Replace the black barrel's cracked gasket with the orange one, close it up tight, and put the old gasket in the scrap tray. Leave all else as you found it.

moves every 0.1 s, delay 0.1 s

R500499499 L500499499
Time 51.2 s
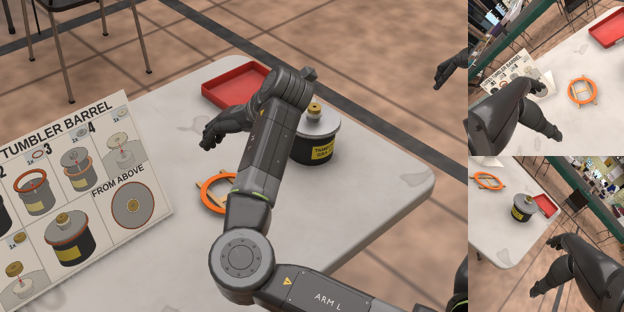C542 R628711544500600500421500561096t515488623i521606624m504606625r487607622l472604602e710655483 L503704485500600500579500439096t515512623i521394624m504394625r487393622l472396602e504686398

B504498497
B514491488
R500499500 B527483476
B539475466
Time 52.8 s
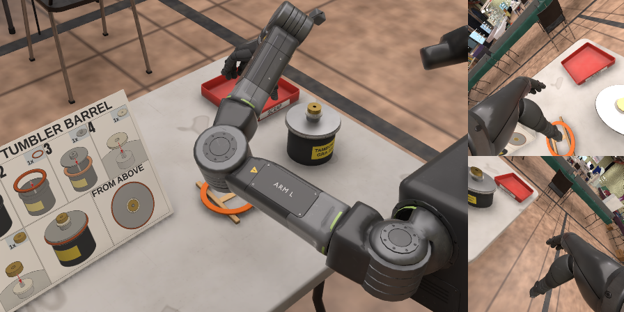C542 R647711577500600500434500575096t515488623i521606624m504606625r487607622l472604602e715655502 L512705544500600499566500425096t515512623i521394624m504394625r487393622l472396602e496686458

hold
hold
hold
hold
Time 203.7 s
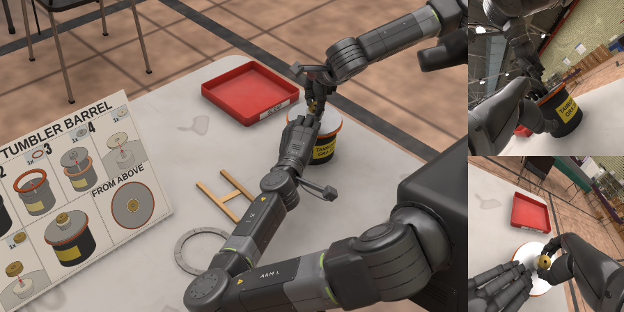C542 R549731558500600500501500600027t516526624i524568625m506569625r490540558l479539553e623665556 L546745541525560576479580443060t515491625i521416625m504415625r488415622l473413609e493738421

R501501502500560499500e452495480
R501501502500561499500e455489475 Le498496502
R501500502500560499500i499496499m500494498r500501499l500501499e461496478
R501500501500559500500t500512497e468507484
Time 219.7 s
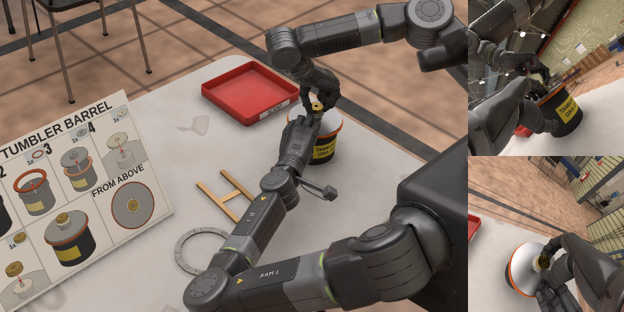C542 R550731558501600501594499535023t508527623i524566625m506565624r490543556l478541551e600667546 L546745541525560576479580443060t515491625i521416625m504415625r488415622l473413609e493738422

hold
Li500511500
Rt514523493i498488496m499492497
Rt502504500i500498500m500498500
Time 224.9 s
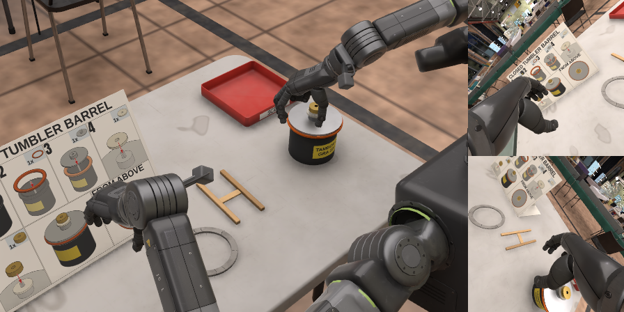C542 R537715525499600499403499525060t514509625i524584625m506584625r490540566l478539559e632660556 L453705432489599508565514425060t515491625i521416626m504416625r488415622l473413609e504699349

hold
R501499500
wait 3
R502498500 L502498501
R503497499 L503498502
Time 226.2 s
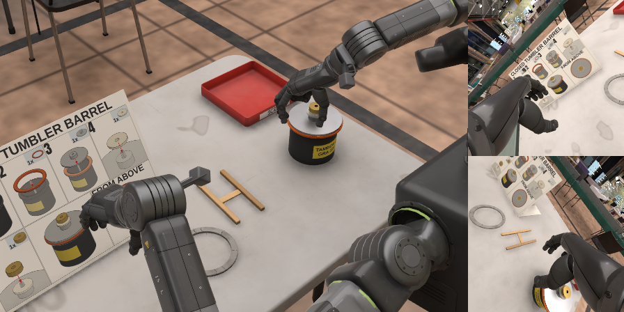C542 R537715525499600499403499525060t515509625i524584625m506584625r490540566l478539559e632659556 L452704432488599508565514425060t515491625i521416626m504416625r488415622l473413609e504699349

Rt500483500i494516500m499464469
Rt500483498i494516497m500468456
Rt501489497i495510497m501484465
hold
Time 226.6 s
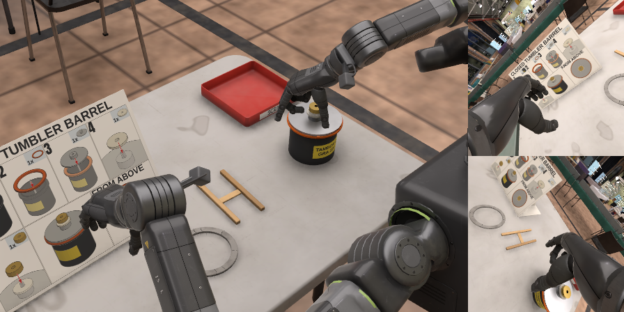C542 R537715525499600499403499525067t515492624i518602625m506545586r490540566l478539559e632659556 L453704432488599508565514425060t515491625i521416626m504416625r488415622l473413609e504699349

Rt500497499m500500493
hold
hold
hold
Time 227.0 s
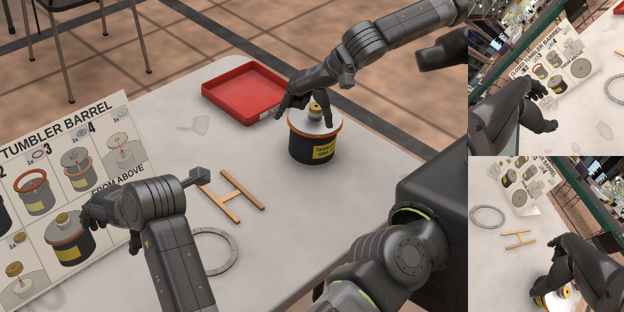C542 R537715525499600499403499525071t515487623i516602625m506544574r490540566l478539559e632659556 L453704432488599508565514425060t515491625i521416626m504416625r488415622l473413609e504699349

R497503494500499500500t500510502i499496501
R492508487500498500500t500515502i499491501
R483514476500495500500t500515499i500489500
R477519468500493500500t500512494
R473524462501492500500t500511487
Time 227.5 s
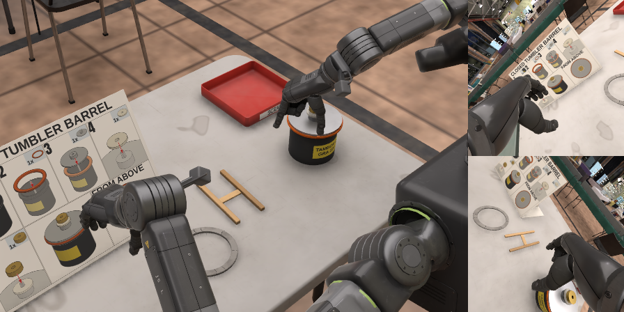C542 R532719518499600499402500521049t515503624i515590627m506544574r490540566l478539559e622661554 L453704432488599508565514425060t515491625i521416626m504416625r488415622l473413609e504699349

R471526459501492500500t501511484i500495490e452509485
R471525458500492500500t501510488i500489483e453509481
R471525458500492500500t502512494i501490484e454511479
R471526458500492501500t501510498i501491491e455515477
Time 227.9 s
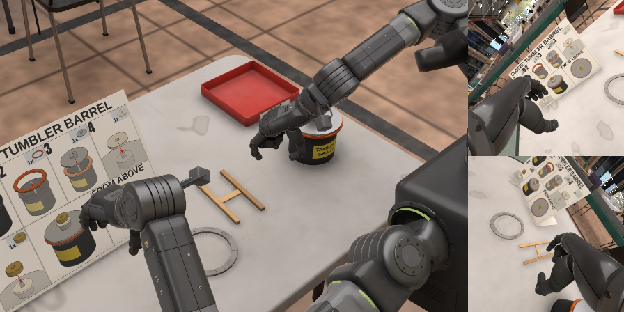C542 R520730502501600500400501510030t516517608i515580613m506544574r490540566l478539559e603665547 L452705432488599508565513425060t515491625i521416626m504416625r488415622l473413609e503699349

R471526458500492501500t500505499i501490497
R471525459500492501500i501493499
R472526460500492500500t500499500i501495500e462527474
R477528467500493500500i500497500e469539480
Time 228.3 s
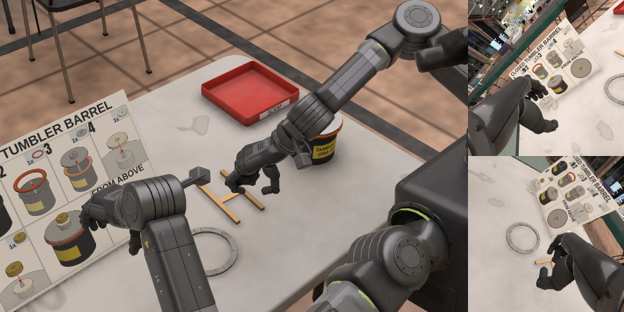C542 R508740485501600500400501499018t516524606i517570608m506544574r490540566l478539559e587673537 L452704432488599508565514425060t515491625i521416626m504416625r488415622l473413609e503699349

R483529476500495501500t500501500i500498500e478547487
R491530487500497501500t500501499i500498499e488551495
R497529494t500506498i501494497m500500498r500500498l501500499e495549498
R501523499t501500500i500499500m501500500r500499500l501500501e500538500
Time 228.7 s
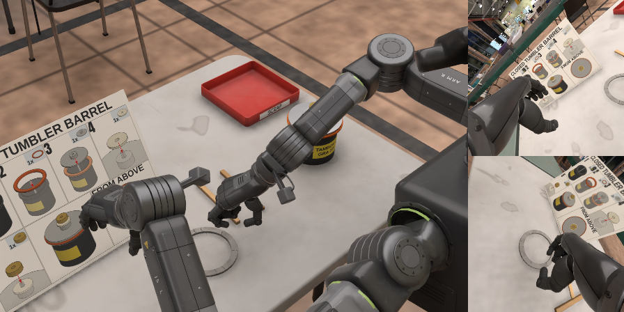C542 R501753477501600500400501492016t517525606i517568607m506544574r490540566l478539559e581692535 L452705432488599508565513425060t515491625i521416626m504416625r488415622l473413609e503699349

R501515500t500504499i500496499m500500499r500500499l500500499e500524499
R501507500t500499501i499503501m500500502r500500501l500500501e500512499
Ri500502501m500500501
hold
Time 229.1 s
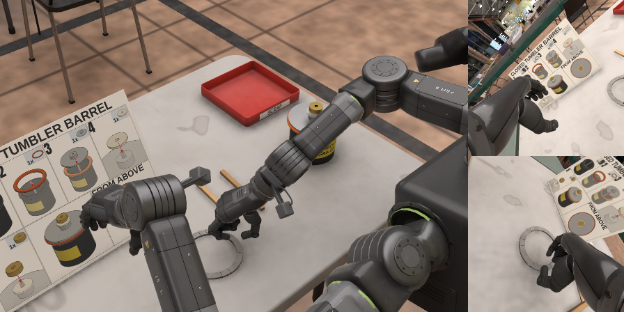C542 R501758476501600500400501492012t517527606i517566607m506544574r490540565l479539559e581699535 L453704432488599508565514425060t515491625i521416626m504416625r488415622l473413609e504699349

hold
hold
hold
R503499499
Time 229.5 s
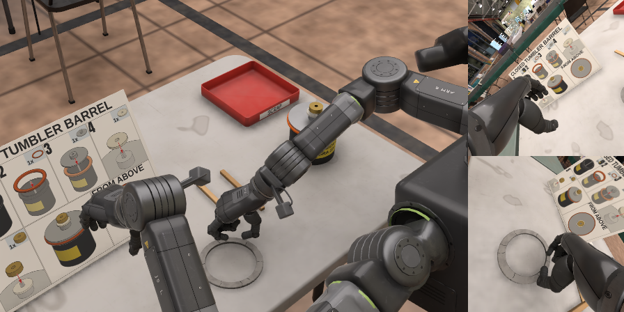C542 R501758477501600500400501492014t517526606i518567608m506544574r490540566l479539560e582699535 L452705432488599508565514425060t515491625i521416626m504416625r488415622l473413609e504699349

R508499497e501508501
R514499493e504517503
R524499488e507525503
R530499484500500501500e507522503
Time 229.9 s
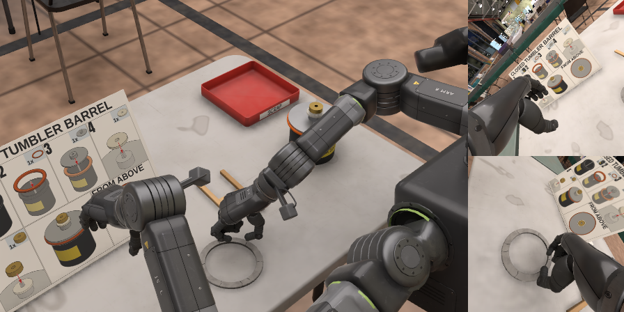C542 R505758475500600500400500492014t517526606i518567608m506544574r490540566l479539560e583704536 L452705432488599508565513425060t515491625i521416626m504416625r488415622l473413609e503699349

R529499484e505515502
R521499489e503512500
R511498494e501508498
hold
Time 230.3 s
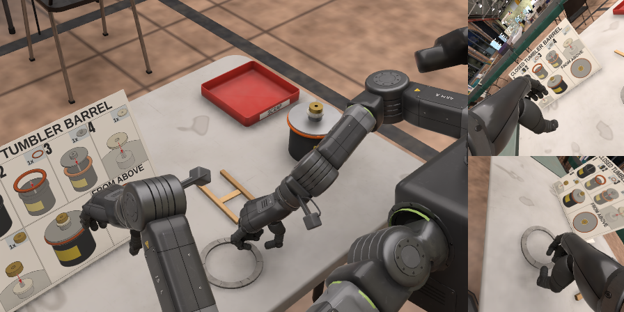C542 R514758469499600500400499492014t517526606i518567608m506544574r490540566l479539560e586710537 L453704432488599508565514425060t515491625i521416626m504416625r488415622l473413609e503699349

hold
hold
R501505500
R501512500
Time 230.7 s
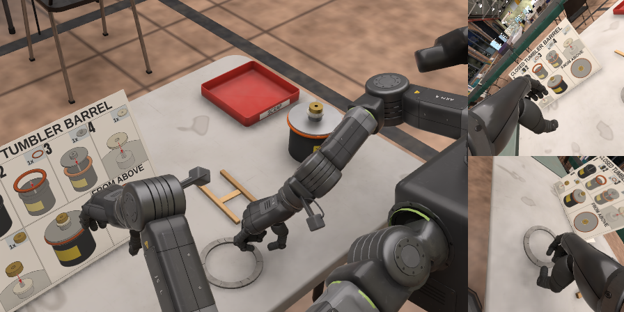C542 R515759469500600500400500492014t517526606i518567608m506544574r490540566l479539560e585710537 L452705432488599508565514425060t515491625i521416626m504416625r488415622l473413609e503699349

R501517500e502518496
R500517500e503524494
R500514500e503520495
R501509500e501511496
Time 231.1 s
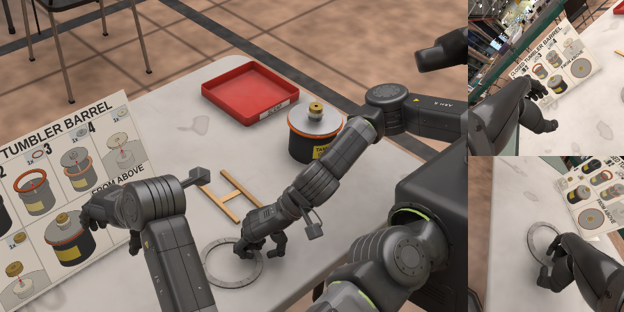C542 R514766469500600500400500492014t517526606i518567608m506544574r490540566l479539560e587718535 L452705432488599508565513425060t515491625i521416626m504416625r488415622l473413609e503699349

hold
hold
hold
Rt500505500i500495500
hold
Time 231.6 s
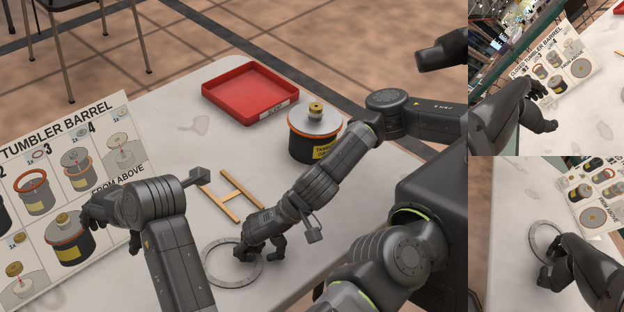C542 R514767469500600500400500492013t517527606i518566608m506544574r490540566l479539560e587719535 L452704432488599508565514425060t515491625i521416626m504416625r488415622l473413609e503699349

Ri500495500
Rt501502500i501495500
Ri501495500
Rt500502500i500495500
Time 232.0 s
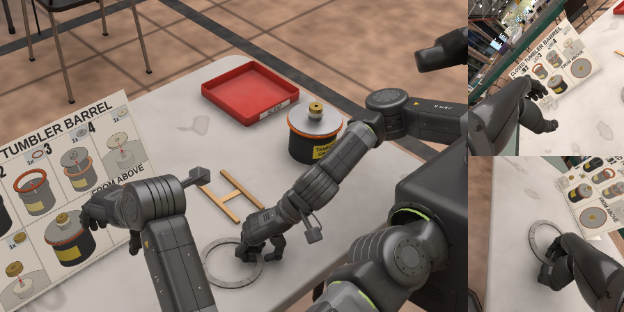C542 R514767469500600500400500492005t518532606i518560608m506544574r490540566l479539560e587719535 L452705432488599508565514425060t515491625i521416626m504416625r488415622l473413609e503699349

Rt500503500i500495500
Rt500504500i500499500
Rt500505498i501495497m500500499r500500499l500500499
R501500500t501511494i502489493m500500497r500500497l500500497
Rt502515490i504484489l501500497
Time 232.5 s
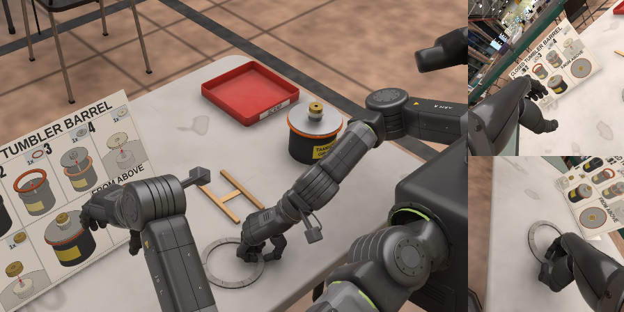C542 R514767469500600500400500492002t517534606i518558608m506544574r490540566l479539559e587719535 L453704432488599508565514425060t515491625i521416626m504416625r488415622l473413609e503699349

Rt502515491m500500497r500500497
Rt502517491i504483489m500500497r500500497l501501498
Rm500500497l501500498
Rm500500497r500500497l500500498
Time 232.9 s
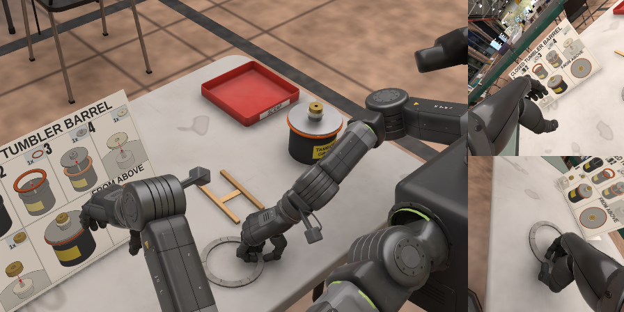C542 R514767469500600500400500492002t518534606i518558608m507544569r490540562l479540556e587719535 L453704432488599508565514425060t515491625i521416626m504416625r488415622l473413609e503699349

Rm500500497r500500497l500500498
hold
Rm500500497r500501497l500501498
R501497500
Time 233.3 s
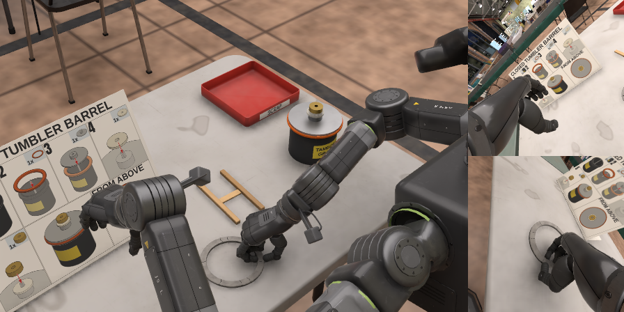C542 R514767469500600500400500492002t518534606i518558608m507544566r490540558l479540553e587719535 L453705432488599508565514425060t515491625i521416626m504416625r488415622l473413609e503699349

R501493501
R501484504m500501498r500501499l500501499
R502475510
R502466520500501500500
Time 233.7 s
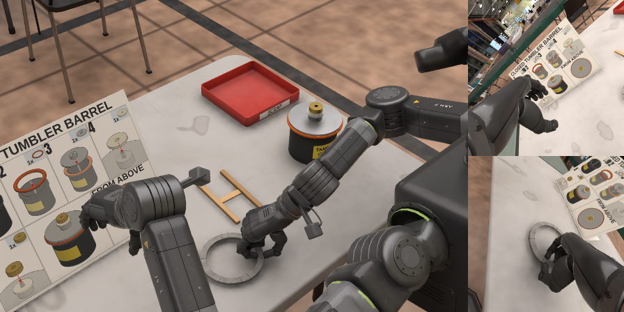C542 R514762471500600500400500492002t518534606i518558609m507545563r490541557l478541552e587716537 L452705432488599508565514425060t515491625i521416626m504416625r488415622l473413609e503699349

R502462529500503500500i504483488r499501499l500501499
R502462538500506500500
R502466544500508500500e516478520
R502468549500509500500e519478520
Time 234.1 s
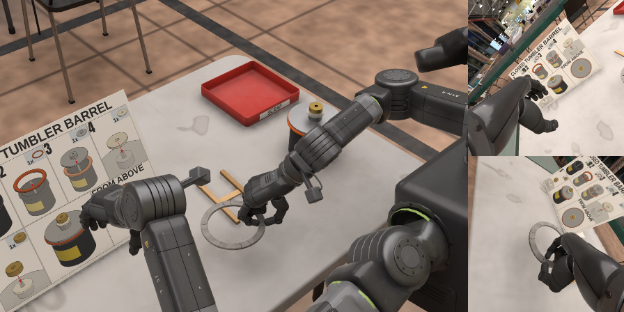C542 R515748485500600500400500499002t518534606i518557609m507545563r490542556l478542551e593708544 L453704432488599508565514425060t515491625i521416626m504416625r488415622l473413609e503699349

R502470549500510500500
R503470549500510500500
R503471549500510500500
R503472550501510500500
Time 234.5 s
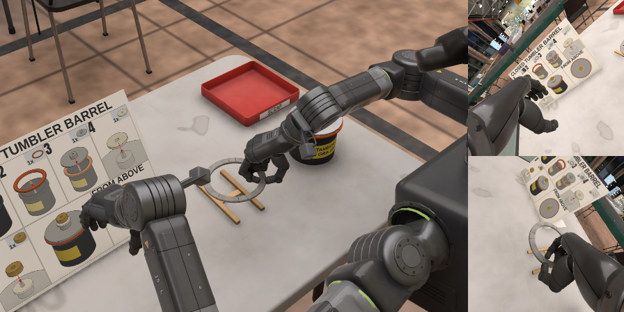C542 R516736505500600500401500513002t518534606i518557609m507545563r490542556l478542551e601701551 L453705432488599508565514425060t515491625i521416626m504416625r488415622l473413609e504699349

R503476551501511500500
R503482553500511500500
R503489555500511500500
R503495556500511500500e517495509
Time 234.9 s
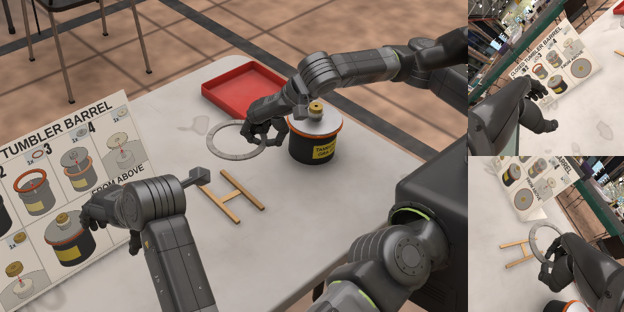C542 R517729526500600500404500527002t518534606i518558609m507545563r490542556l478542551e609698556 L453705432488599508565514425060t515491625i521416626m504416625r488415622l473413609e504699349

R503498556501511500500e515496507
R503500557501512500500e514498506
R503501557500512500500e511500504
R503501557500512501500e509500504
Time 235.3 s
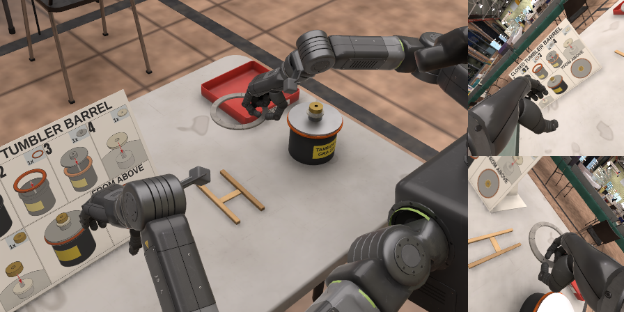C542 R517729549501600500409501542002t518534606i518558609m507545563r490542556l478542551e615697558 L453704432488599508565514425060t515491625i521416626m504416625r488415622l473413609e504699349

R503500557500512501500e506499502
R504500557501512500500e503499501
R503501556501511500500e500498500
R503505556501510501500
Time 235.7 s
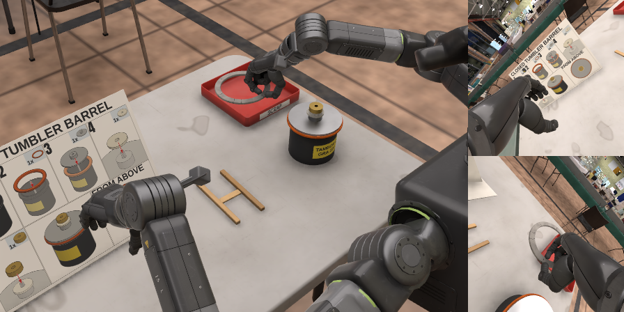C542 R518730571501600500417501556002t518534606i518558609m507545563r490542556l478542551e616696559 L453705432488599508565513425060t515491625i521416626m504416625r488415622l473413609e504699349

R503508555501509501500
R503515552501506501500
R503522549
R503528548500501500500
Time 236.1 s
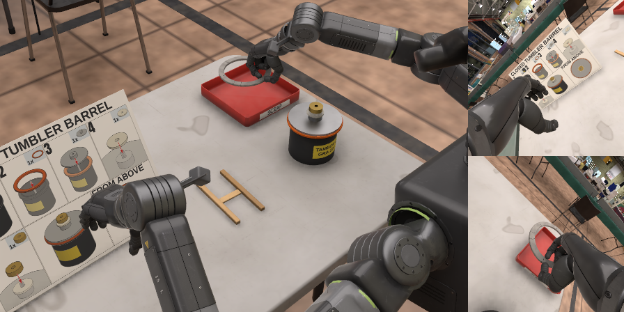C542 R519736593500600500423500563002t518534606i518558609m507545563r490542556l478542551e614698558 L453704432488599508565514425060t515491625i521416626m504416625r488415622l473413609e504699349

R502529545
R502529536
R502526527
R501519514
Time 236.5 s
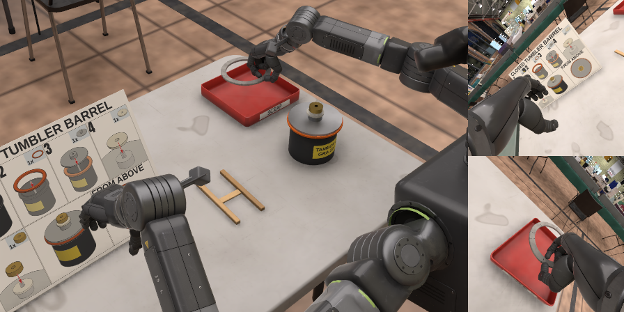C542 R520748608501600499423501564002t518534606i518558609m507545563r490542556l478542551e607702555 L452705432488599508565513425060t515491625i521416626m504416625r488415622l473413609e504699349

R501512506
R501505501t501516491i504482487r500501500
hold
hold
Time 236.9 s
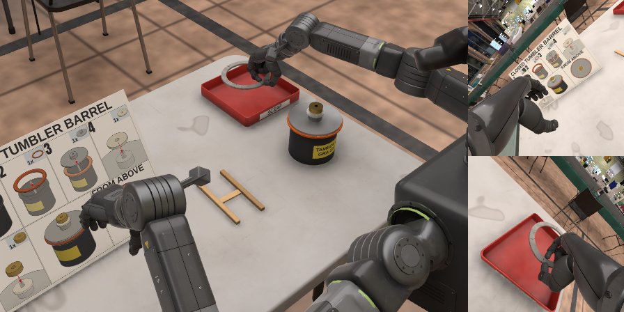C542 R520751610501600500423501564002t518534606i519557609m507545563r490543556l478542551e606704554 L453704432488599508565514425060t515491625i521416626m504416625r488415622l473413609e504699349

hold
R501504499501500501500
R501510499
R501519499500500502500
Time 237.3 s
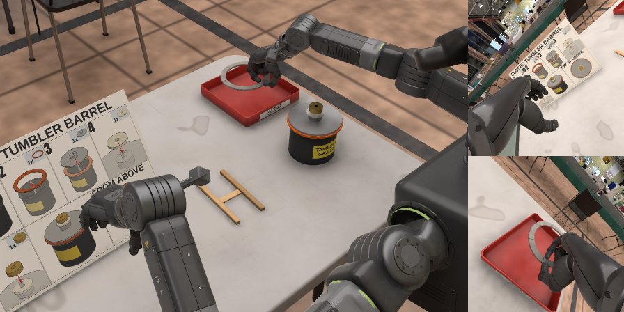C542 R520753609500600501423500563002t518534606i519557609m507545563r490543556l478542551e606705554 L452705432488599508565514425060t515491625i521416626m504416625r488415622l473413609e504699349

R501523499499501502500
R501524499499501502500
R501521499500500502500
R501515499
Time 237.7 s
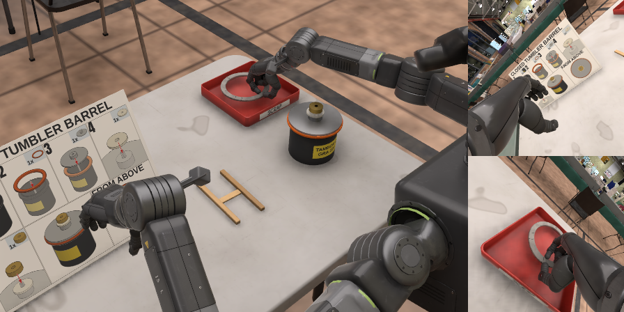C542 R520763609498600499423498564002t518534606i519557609m507545563r490543556l478542551e606710553 L452705432488599508565513425060t515491625i521416626m504416625r488415622l473413609e504699349

R501509499
hold
Rt500512494i502486491
Rt500504498i501495497
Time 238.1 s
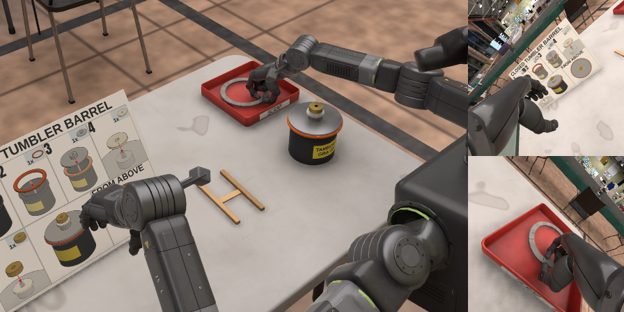C542 R519765609497600500423498564002t518534607i520557609m507545563r490543556l478542551e606711552 L452704432488599508565514425060t515491625i521416626m504416625r488415622l473413609e504699349

R502498500t500499500i499501500
Rt500498500i498502500
Rt500497500i499503500
Rt500496501i499506500m500499502r500499502l500499501
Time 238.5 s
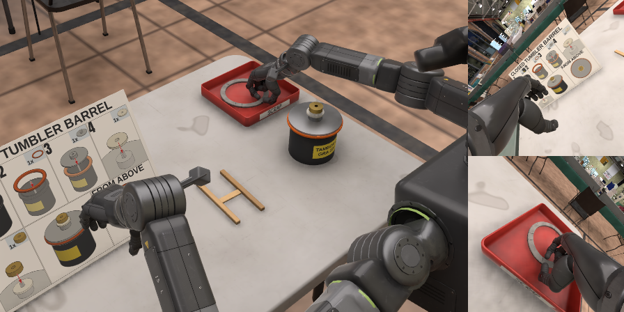C542 R520765609497600500423498564005t518532606i519559609m507545563r490543556l478542551e606711552 L453704432488599508565514425060t515491625i521416626m504416625r488415622l473413609e504699349

Rt499491500i498510499m500499506r500498504l500499503
Rt499494500r500497505l500499504
Rm500500506r500499506l501498506
Ri500502500m500500506
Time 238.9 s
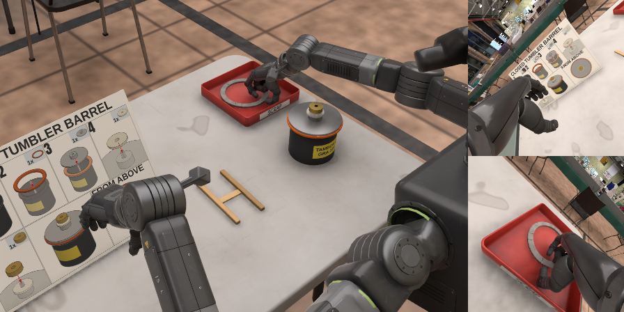C542 R520765609497600500423498564017t517525607i517568608m507544569r490540561l478541555e606711552 L452705432488599508565514425060t515491625i521416626m504416625r488415622l473413609e504699349

R501497500r500500504l500500502
R501496500l500500502
R501489499r500500502e500492501
R501481499m500500501l501499502e502488503
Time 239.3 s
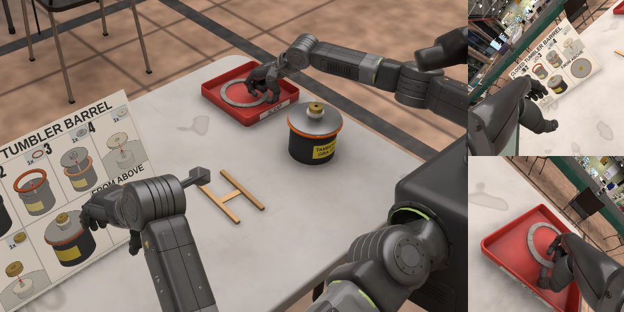C542 R519764609497600500423498564017t517525607i517569608m507544574r490540565l478540559e606710553 L452705432488599508565513425060t515491625i521416626m504416625r488415622l473413609e504699349

R502469498
R504460496
R507452491
R509449485
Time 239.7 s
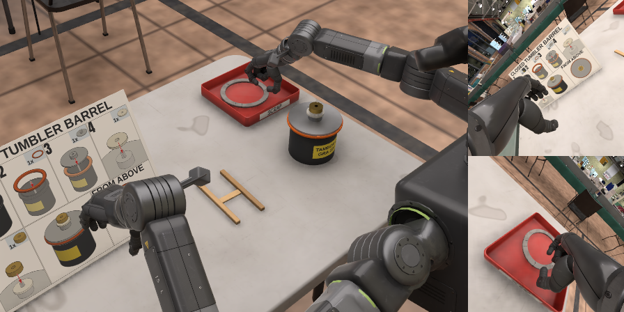C542 R520749607497600500423498564017t517525607i517569608m507544574r490540566l479539560e611704556 L452705432488599508565513425060t515491625i521416626m504416625r488415622l473413609e504699349

R512450480
R512454479
R511463482e513482507
R508473486
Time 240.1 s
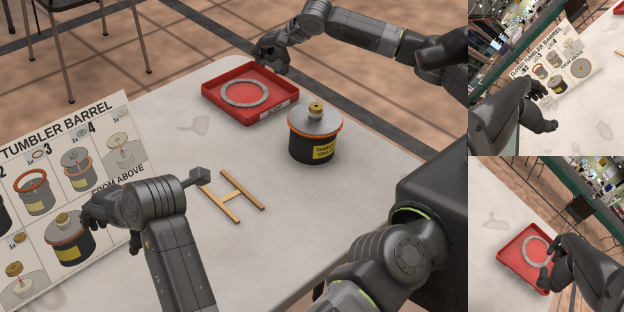C542 R524731600497600500423497564017t517525607i517569608m507544574r490540566l479539560e619697560 L453704432488599508565514425060t515491625i521416626m504416625r488415622l473413609e504699349

R506484492
hold
hold
hold
